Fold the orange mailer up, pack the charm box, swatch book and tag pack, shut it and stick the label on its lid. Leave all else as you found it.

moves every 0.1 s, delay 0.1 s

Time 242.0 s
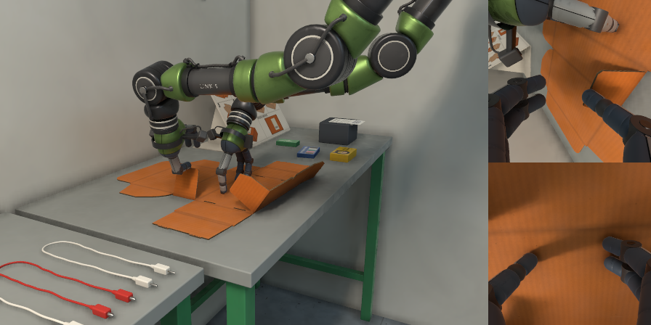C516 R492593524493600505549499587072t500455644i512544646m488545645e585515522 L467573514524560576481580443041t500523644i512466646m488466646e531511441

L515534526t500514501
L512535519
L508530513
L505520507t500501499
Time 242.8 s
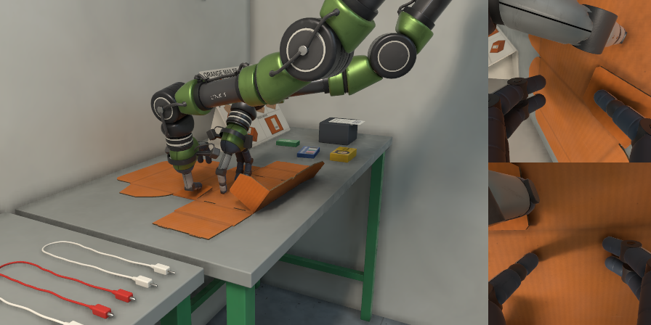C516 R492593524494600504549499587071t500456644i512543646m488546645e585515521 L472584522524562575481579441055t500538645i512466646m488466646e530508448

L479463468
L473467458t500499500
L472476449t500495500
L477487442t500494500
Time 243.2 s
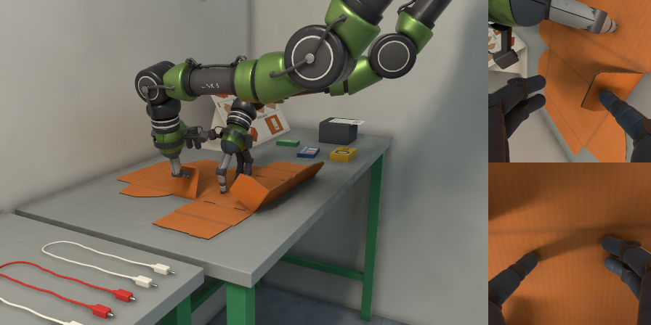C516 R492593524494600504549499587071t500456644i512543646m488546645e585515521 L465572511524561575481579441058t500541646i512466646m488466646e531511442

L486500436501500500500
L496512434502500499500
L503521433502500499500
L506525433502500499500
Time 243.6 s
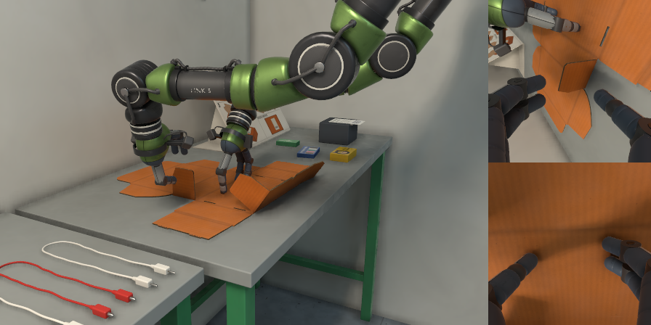C516 R492593524494600504549499587071t500456644i512543646m488546645e586515521 L461572490524560576482580443053t500536646i512466646m488466646e531514433

L507527433502500499500
L507528434502500499500
L506524444
L504516464501500500500
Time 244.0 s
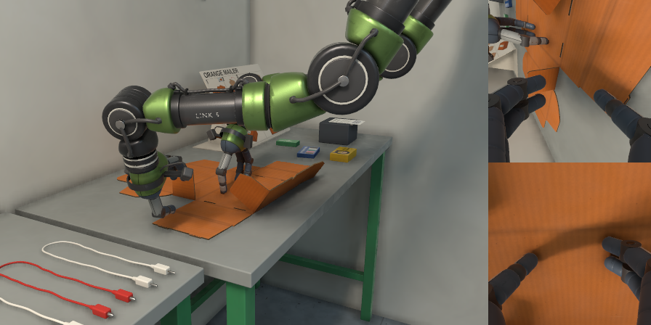C516 R492593524494600504549499587071t500456644i512543646m488546645e585515521 L463581467525558578483582445053t500536646i512466646m488466646e536518423

hold
hold
hold
hold
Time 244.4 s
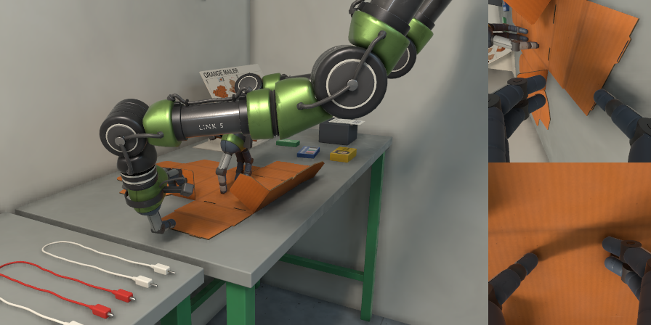C516 R492593524494600505549499587071t500456644i512543646m488546645e585515522 L464583461524557578483582446053t500536646i512466646m488466646e537519420

L501510503
R508521499 L502518504
L503517507
L504510509
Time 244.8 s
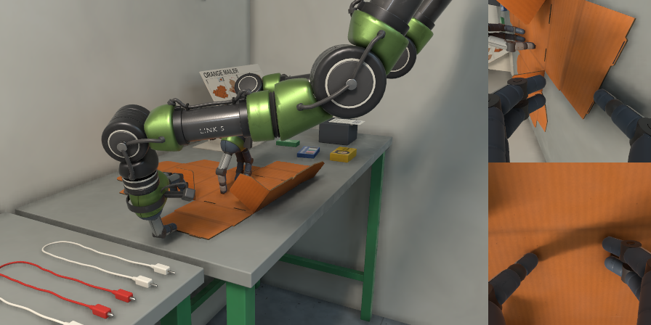C516 R492593524494600505549499587071t500456644i512543646m488546645e585515521 L465587461525557578483582446053t500536646i512466646m488466646e537518420

L505504510
L506503510t500501500
L505502508t500502500
L504502507501500499500
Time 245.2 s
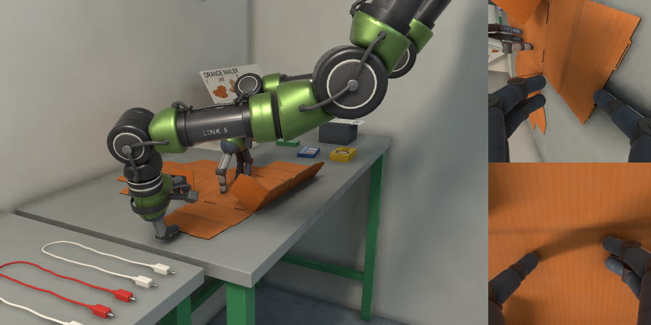C516 R492593524494600505549499587071t500457644i512543646m488547645e585515521 L466588463524558578482581445052t500535645i512466646m488466646e538519420

R508521499 L503500505505500497500
L503496503509500496500
L503493502511500495500
L503490502511500495500t500497500
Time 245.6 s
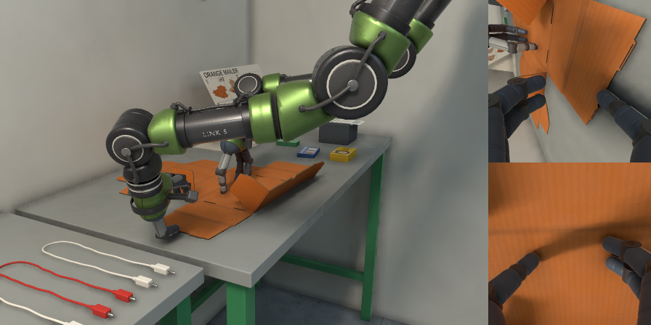C516 R492593524494600505549499587071t500457644i512543646m488547645e585515521 L466587463525554581483584449057t500540646i512466646m488466646e537519420

L504487503510500496500t500494500
L505485505509500496500t500492500
L507482510505499497500t500491500
L510480515501498498500t500490500
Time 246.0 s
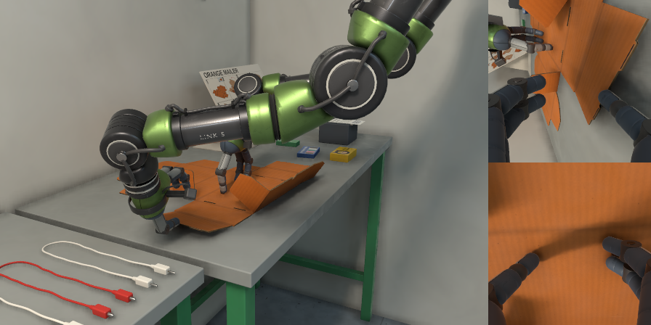C516 R492593524494600505549499587071t500457644i512543646m488548645e585515521 L466582463526545585486589457057t500540645i512466646m488466646e537518419

L513480521496497500500t500491500
L515480526493496501500t500493500
L518483531490496502500
L516487530488496502500t500500501
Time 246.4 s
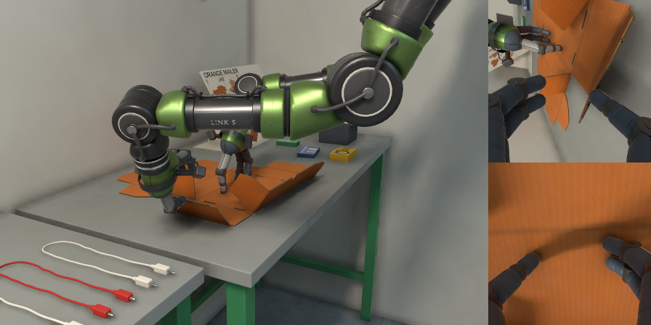C516 R492593524494600505549499587071t500457644i512543646m488547645e585515521 L469574468522551583486586451046t500529645i512466646m488466646e543521420

L503497509489499502500t500504501
L487508484492501501500t500505501
L478525469496504501500t500506501
L478537468498506500500t500506500
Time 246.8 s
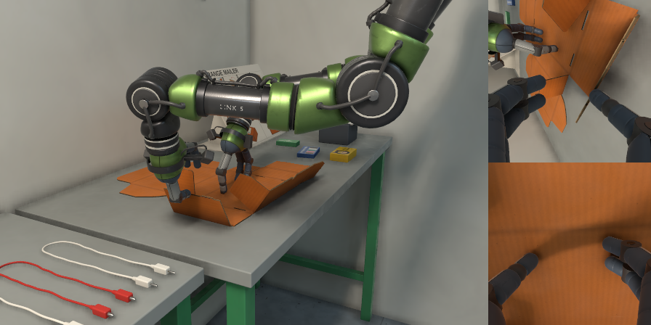C516 R492593524494600505549499587071t500456644i512543646m488546645e585515521 L469574470520561577485579441048t500531645i512466646m488466646e546523422

L488539483t500504500
L499532500499503500500
L510515516t500501500
L516498526t500499500
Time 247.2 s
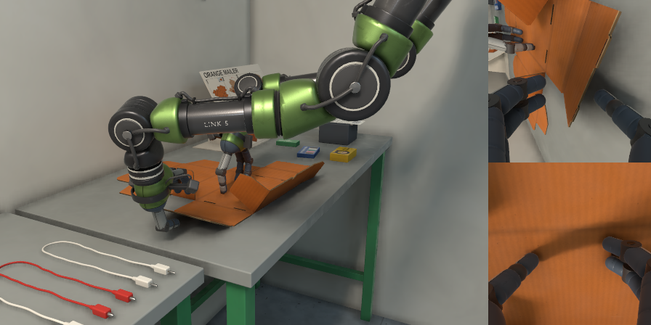C516 R492593524494600505549499587071t500457644i512543646m488547645e585515521 L466585464524561575482579442053t500536646i512466646m488466646e539520421

L518480530500498500500
L519469531500496500500
L520462533500494500500
L522460537500492500500
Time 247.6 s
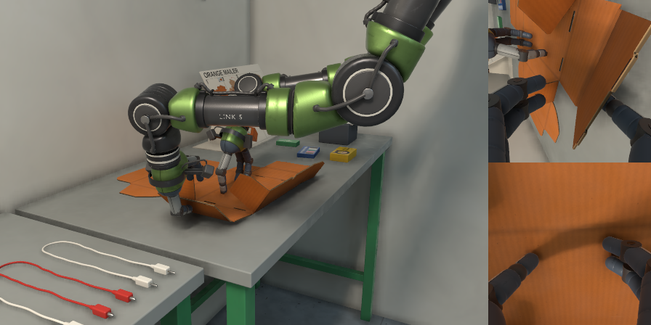C516 R492593524494600505549499587071t500457644i512544646m488547645e585515521 L472579474522562576483579441053t500536646i512466646m488466646e545522423

L525463542501492500500
L528468546501493499500
L530478550501495499500
L530488549501497499500
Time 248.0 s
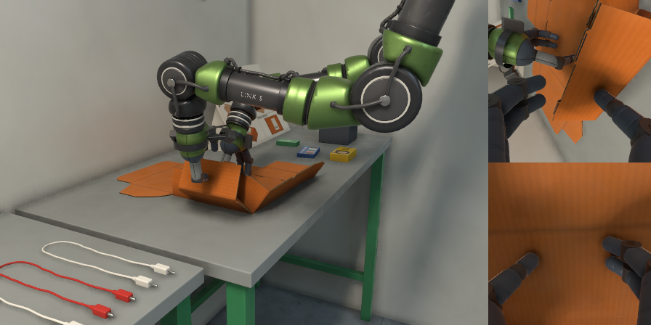C516 R492593524494600505549499587071t500457644i512543646m488547645e585515521 L480566487514562577488578439053t500536645i512466646m488466646e554525425

L522496536
L510500518
L494499493501499499500t500502500
L481497473t500503500
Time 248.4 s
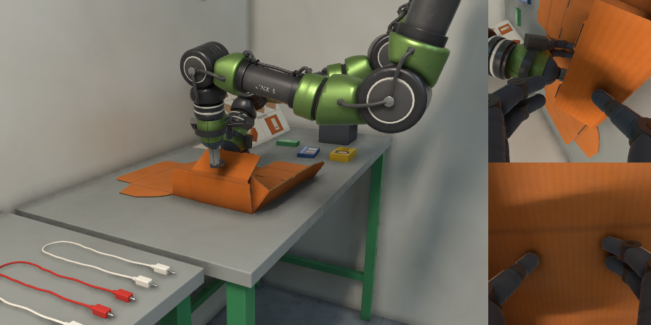C516 R492593524494600505549499587071t500457644i512543646m488547645e585515521 L487564498513562578489579439050t500533645i512466646m488466646e558526427

L473493460500497499500
L470489456500497500500t500504500
L470483457500495500500
L473479461500495500500
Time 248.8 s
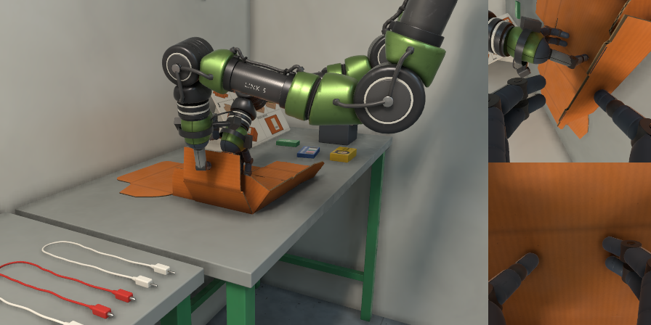C516 R492593524494600505549499587071t500457644i512543646m488547645e585515521 L479561485511561578491579439053t500536645i512466646m488466646e555525425

L481484473500496500500t500499500
hold
hold
hold
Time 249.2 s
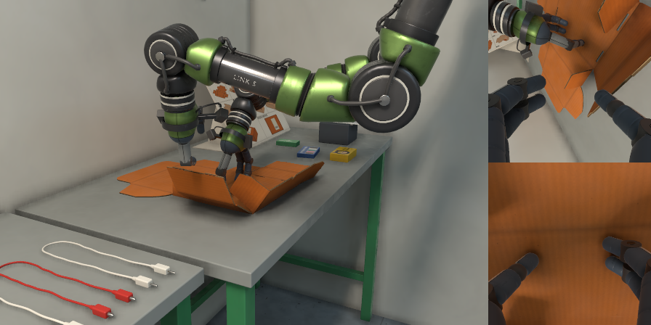C516 R492593524494600505549499587071t500457644i512543646m488547645e585515521 L473556476507561579494579439053t500536645i512466646m488466646e552524423

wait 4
L499501500
hold
hold
R501497501t500498501 L509491508503478493500t500508500i500491500m500491500
R495473503t500497501i500502500m500498501 L520482516506456487500t500509500i500490500m500490500
R494449506503497501500t500496501i500503500m500500501 L529480522508440481500i500491500m500491500
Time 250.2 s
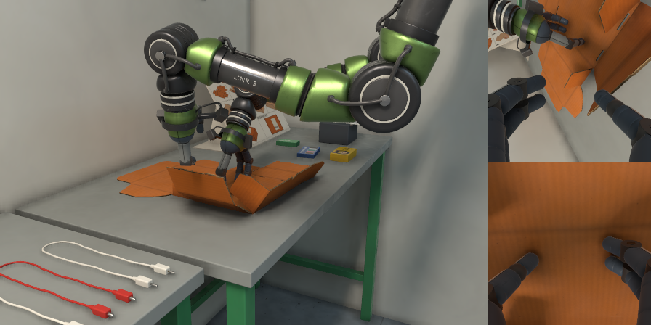C516 R492593524494600505549499587071t500456645i512543646m488546646e585515521 L473555477504561579498579439056t500537645i512465647m488465647e553525423

R499431510507493505500i500503500m500502500 L534484525509435477500
R520439516516481511500t500498500 L535494528508435474500
R539454523526468517500 L533505532507437471500
R554468530533458519500 L530514535505438468500
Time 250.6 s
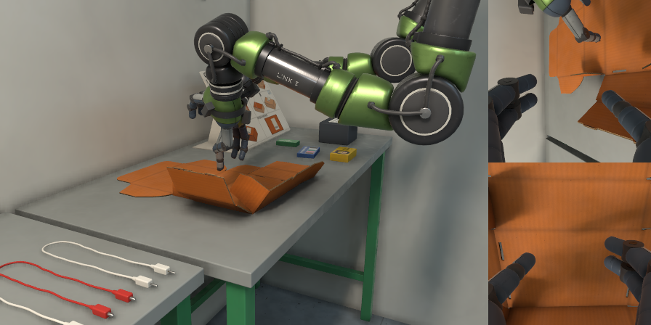C516 R491576527489599511542494591076t500453646i512546647m488546646e590518520 L482550485462558572554577466072t500545645i512456647m488456647e570529420

R563475534535454518500 L528519536504439465500
R568479535534453515500 L526522536502440461500
R571482533532453512500 L526522536500441459500
R574488529530453509500 L525521536497443456500
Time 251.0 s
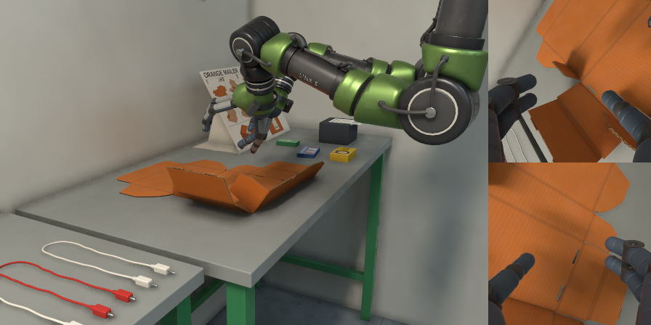C516 R509566538457584533499463593077t500452645i512546647m488547646e616527516 L490555496446574541584550521072t500545645i512456647m488456647e573529421

R576496526529453506500 L524522535495445455500
R578506521527453503500 L521529530494452459500
R577514516525454501500 L517539525493461465500
R567526509523453498500 L512553516495475477500
